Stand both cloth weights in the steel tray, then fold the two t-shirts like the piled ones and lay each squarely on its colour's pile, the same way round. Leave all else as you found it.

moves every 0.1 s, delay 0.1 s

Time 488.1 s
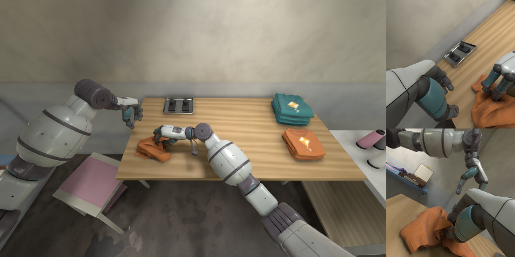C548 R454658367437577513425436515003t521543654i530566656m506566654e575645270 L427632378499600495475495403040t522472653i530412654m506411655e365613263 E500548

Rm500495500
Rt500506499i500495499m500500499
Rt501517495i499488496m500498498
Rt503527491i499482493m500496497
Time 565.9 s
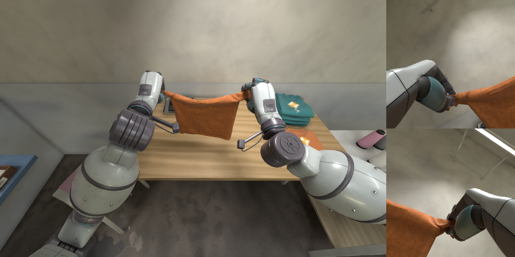C548 R549581368493537593497407537000t521550653i531563655m506562655e651603246 L468581368499564577500577436000t521450653i529432655m505435654e404646254 E500548

L495500500
L495500500
L496500500
L496500500
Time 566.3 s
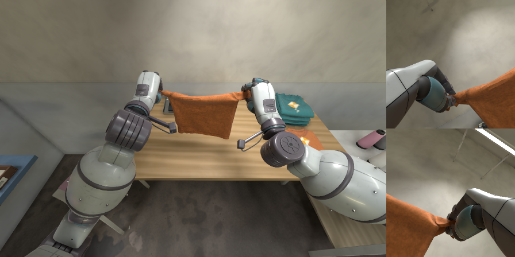C548 R549581368493537593497407537000t521550653i531563655m506562655e651603246 L466581368499564577500577436000t521450653i529432655m505435654e402645253 E500548

L495500500
L495500500
L495500500
hold
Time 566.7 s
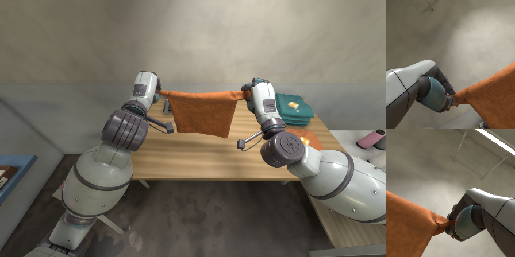C548 R549581368493537593497407537000t521550653i531563655m506562655e651603246 L464581368499564577500577436000t521450653i529432655m505435654e400645252 E500548

hold
hold
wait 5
R500503493501500500500 L500503493502500500500
R499507485502500500500 L500507486504500500500
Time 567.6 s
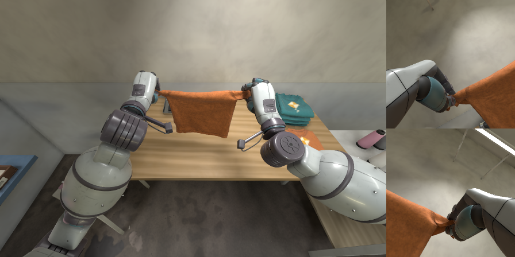C548 R549581368493537593497407537000t521550653i531563655m506562655e651603245 L464581367499564577500577436000t521450653i529432655m505435654e400645250 E500548

R499512477504500500500 L500512477507500500500
R499513473505500500500 L500514472509500500500
R499515472505500500500 L501516470509500500500e500511442
R499516472505500501500 L501516471509500500500e504508441
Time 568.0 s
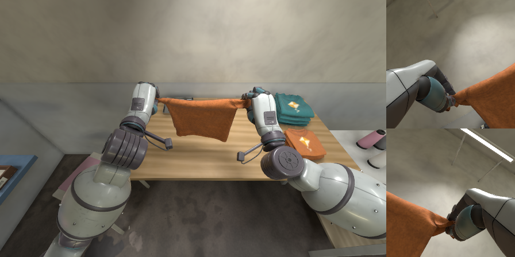C548 R549586358493531595497405531000t521549653i531563655m506562655e652604236 L464586358500555583500583445000t521450653i529432655m505435654e400650230 E500548

R498518473505500501500 L500518473509499500500e510508437
R499518473505500500500 L500520474510499500500e517507434
R500517473506500500500 L500518472510500500500t504473489e522505432
R499517472505500500500 L500517471509500500500e529502431
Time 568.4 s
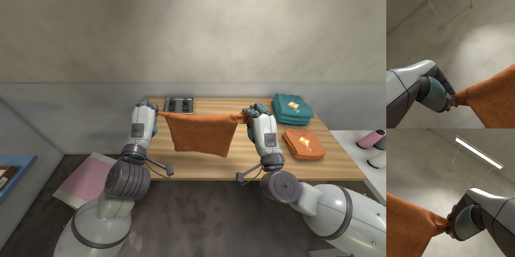C548 R549593346492524597498403524000t521549653i531563655m506562655e653606226 L465594346500543590500590457000t521450653i529432655m505435654e406653202 E500548

R500517472504500501500 L500516471508500500500i500520492
R500516473504500501500 L500516472508499500500
R500514477503500500500 L500515476507499500500e548494441
R501511480503500500500 L500513480505500500500m501508496e534491456
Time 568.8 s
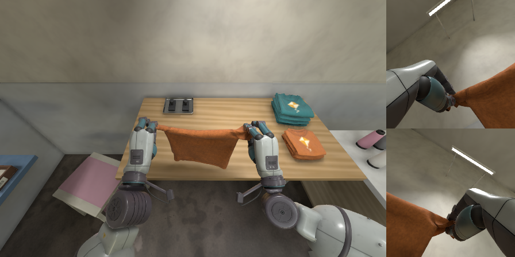C548 R548600334492518598499402518000t521549653i531563655m506561655e654605219 L465600333500532595501595468000t521450653i529432655m505435654e425651173 E500548

R500510483 L499511483504500500500e521489465
R499511482502500500500 L499512482504500500500e493487475
R499511481503500500500 L500512481506500500500
R499514479503500500500 L499514480507500500500
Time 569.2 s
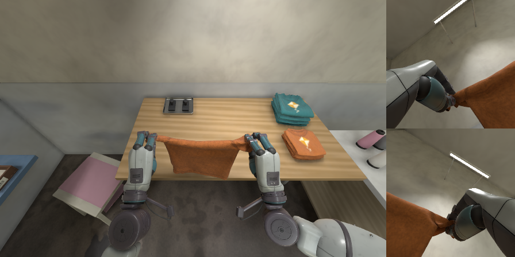C548 R548604325492514599499401514000t521549653i531563655m506561655e654605214 L465605325500526597500597474000t521450653i529432655m505435654e421646162 E500548

R499518479503500500500 L499517478508500500500
R500522480503500500500 L500521479508500500500
R501526485501500500500 L501526484
R501529491498500500500 L501529490e485493500
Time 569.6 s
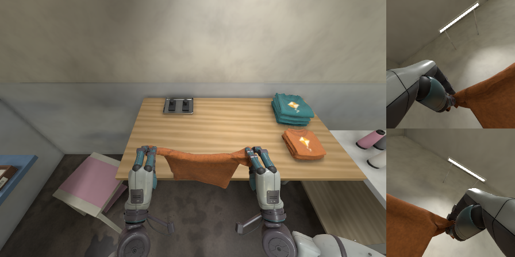C548 R549612316492510599499400510000t521549653i531563655m506561655e654606209 L465613316500515599500599485000t521450653i529432655m505435654e400638163 E500548

R501531495495500500500 L500531495499499500500e495496498
R500529497494500500500 L500529498496499500500e500498496
R500523502493500499500 L499523502493500500500e507500493
R500518507491500499500 L499518507490500500500e516503490
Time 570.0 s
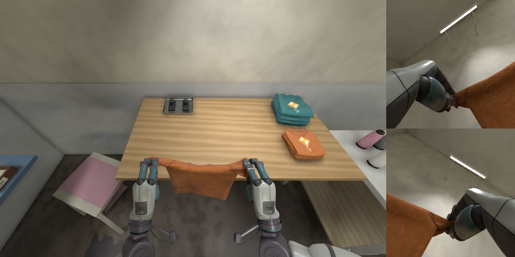C548 R549625314492517598499401517000t521549653i531563655m506561655e652608207 L465625314500519598500598481000t521450653i529432655m505435654e399637161 E500548

R500513513491500499500 L500513514488500500500
R500510518492500499500 L500510518488500500500
R500508521491500499500 L500508521488500500500
R500506522491500500500e500500511 L500506522488500500500
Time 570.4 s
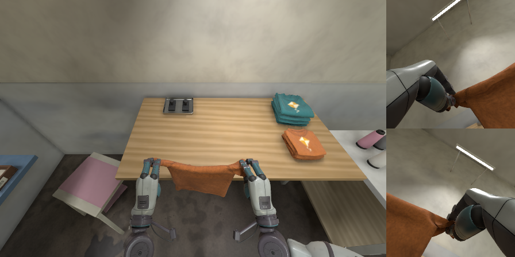C548 R548631321492529595497404529000t521549653i531563655m506562655e651609209 L465632320500534594500594466000t521450653i529432655m505435654e413641159 E500548

R501504519492500500500 L500504519490500500500e559513496
R501502517493500499500 L500501517492500500500e533511507
R500502517493500499500 L499500517493500500500e502511519
R499500520492500499500 L499500520492500500500e473510533
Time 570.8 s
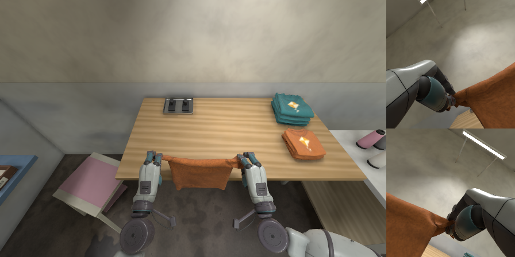C548 R548633329492540592497408539000t521550653i531564655m506562655e651609214 L464634329500547588500588453000t521450653i529432655m505435654e428647162 E500548

R499501520492500499500 L500501521492500500500e462509539
R499499518494500500500 L500500518493500500500e467506535
R501500512496500500500 L501501512494500500500
R501499505 L501499505
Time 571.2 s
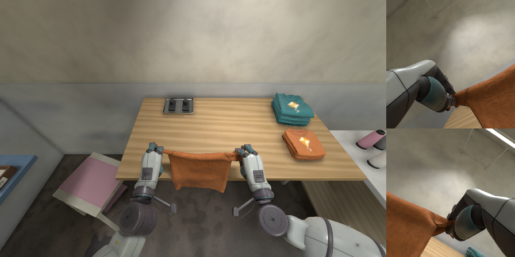C548 R548634337493549587496413548000t521550653i531564655m506562655e651610218 L465634336500556583500583444000t521450653i529432655m505435654e415650176 E500548

hold
L500500499
hold
R500500501
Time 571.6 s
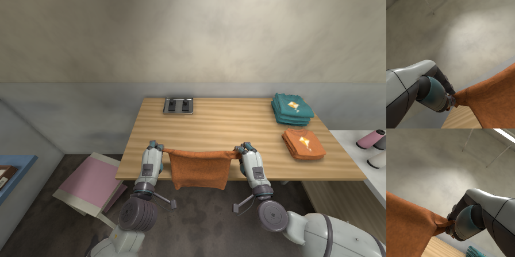C548 R548634338493549587496413549000t521550653i531564655m506562655e651610218 L465634337500558582500582442000t521450653i529432655m505435654e414650177 E500548

hold
hold
L500500500
hold
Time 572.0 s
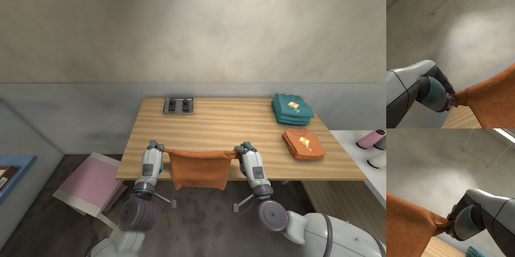C548 R548634338493549587496413549000t521550653i531564655m506562655e651610218 L465634337500558582500582442000t521450653i529432655m505435654e414650177 E500548

hold
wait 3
R500500504499500500500 L500500504499500500500
R500500508498500500500 L500500509498500500500
R500500513497500500500 L500501513497500500500
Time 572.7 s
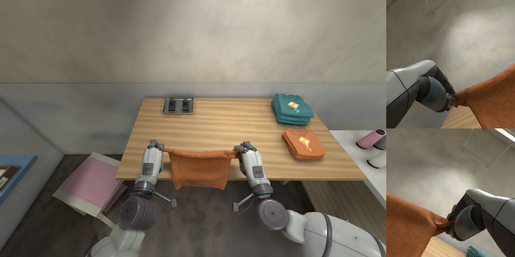C548 R548634340493550586496414550000t521550653i531564655m506562655e651610219 L465634339500559581500581441000t521450653i529432655m505435654e412650180 E500548

R500501516496500499500 L500502515496500500500
R500504513494500499500 L500504513494500500500
R500507506493500500500 L500506507493500500500
R500509497494500500500 L500508498494500500500
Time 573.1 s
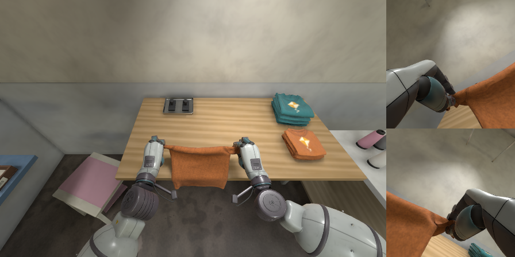C548 R548636344493556583495417556000t521550653i531564655m506562655e650611222 L465636344499564577500577436000t521450653i529432655m505435654e408651187 E500548

R500510490496500500500 L500510491496499500500
R500511488497500499500 L500510488497499500500e499498490
R500512488498500499500 L501511487496499500500e498497490
R500512489497500500500 L500512489496499500500e499497490
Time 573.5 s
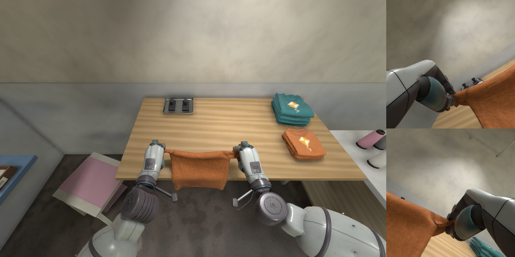C548 R548641340494561579495421561000t521550653i531564655m506562655e651610221 L465641339498570572501572430000t521450653i529432655m505435654e406650186 E500548

R500512489496500500500 L500512490497499500500e501497489
R501512489496500500500 L500513489496499500500
R501512489497500499500 L501512489496499500500
R500512490497500499500 L500512489497500500500
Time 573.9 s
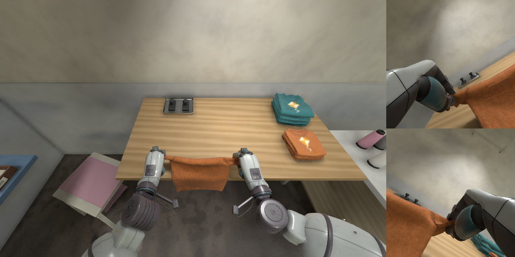C548 R548646335494565576495424564000t521550653i531564655m506562655e651609219 L465646335498573569502569427000t521450653i529432655m505435654e406649183 E500548

R500513490496500500500 L500513489497500500500
R500513489496500500500 L500513490496499500500
R500512489497500500500 L500512490496499499500
R500512490497500500500 L500512489497499499500
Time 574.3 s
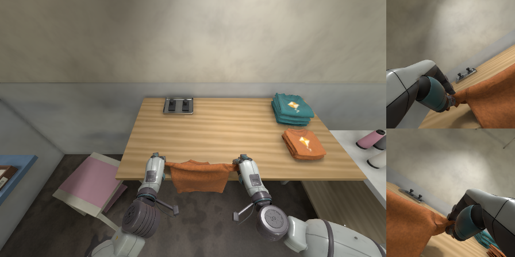C548 R548652330494569572495427568000t521550653i531564655m506562655e652609216 L465653330498577564503564423000t521450653i529432655m505435654e407647177 E500548

R500512490496500499500 L500512490497499500500
R500512491496500499500 L500512492496498500500
R500511494497500500500 L500511493496498500500
R500509496497500500500 L501509495497499500500e500500498
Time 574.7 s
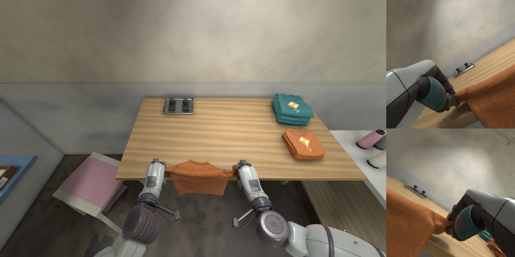C548 R549658326494572569494431572000t521550653i531564655m506562655e652609215 L465658326496580560505560420000t521450653i529432655m505435654e409647173 E500548

R500506497497500500500 L501506497497499500500e499500501
L500503499e500500501
Le500500501
hold
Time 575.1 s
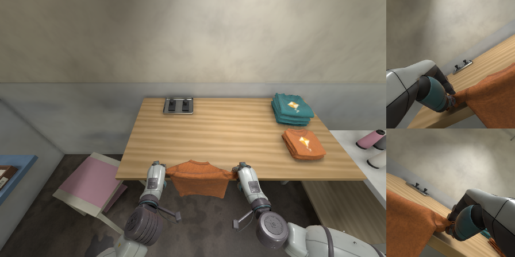C548 R549659326494574567494433574000t521550653i531564655m506562655e652609215 L465660325496581558506558419000t521450653i529432655m505435654e409647173 E500548

R500500500
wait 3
R500500503 L500500503
R500500507 L500500507499499500500
R499500512 L500500510497499500500
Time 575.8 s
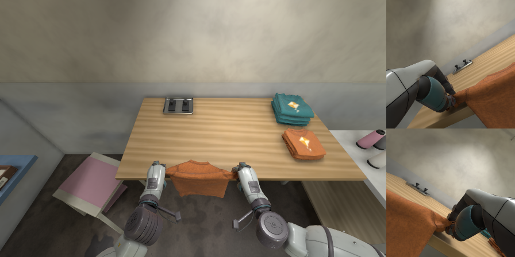C548 R549659326494574567494433574000t521550653i531564655m506562655e652609215 L465660325496581558506558419000t521450653i529432655m505435654e409647174 E500548

R500500515 L500500512496499500500
R500500516500501500500 L500500513496499499500
R500500515 L501500513496498499500
R500500514 L501500513497498500500
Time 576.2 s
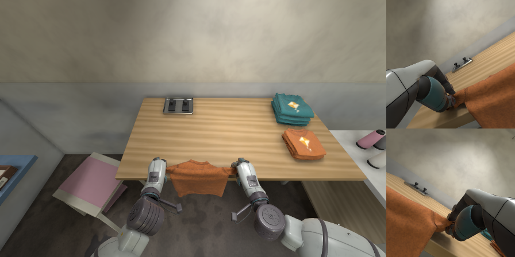C548 R548660333495574567495433574000t521550653i531564655m506562655e650612218 L465660330495584553508554416000t521450653i529432655m505435654e410650183 E500548

R500500515 L501500513497499500500
R500500515 L500500513496499500500e499505520
R500500515 L500499513496499499500e500505521
R500499516500501500500 L500500513496499499500e503505520
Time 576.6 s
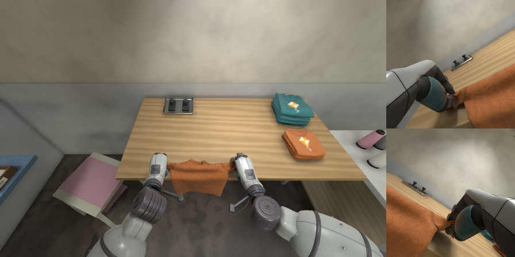C548 R548660339495574567495433574000t521550653i531564655m506562655e648614222 L465660336494587549510549414000t521450653i529432655m505435654e411653192 E500548

R500500515 L501500513497498500500e505505519
R500500515 L501499514497498500500e505505519
R500500515 L500500513496499500500
R500500515 L500500513496499499500
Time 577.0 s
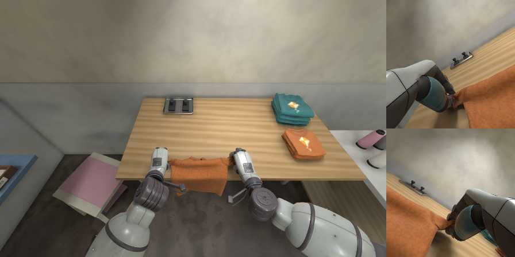C548 R548660346495574567496433574000t521550653i531564655m506562655e646616225 L465660342494589544512545411000t521450653i529432655m505435654e413655200 E500548

R500500515 L500500514497498499500
R499501514 L500501514496498499500
R500500515500501500500 L500500514496499500500
R500500515 L500500514496499500500
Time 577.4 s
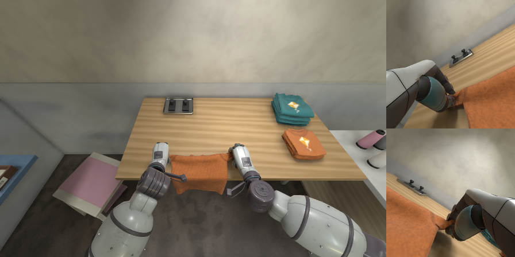C548 R548660352496574567496433574000t521550653i531564655m506562655e644618229 L465660348494592539515539409000t521450653i529432655m505435654e416657208 E500548

R500500515 L500500514497498499500
R500500515 L501500514497498499500
R500500515 L501499514496499499500
R500500515 L500500514496499499500
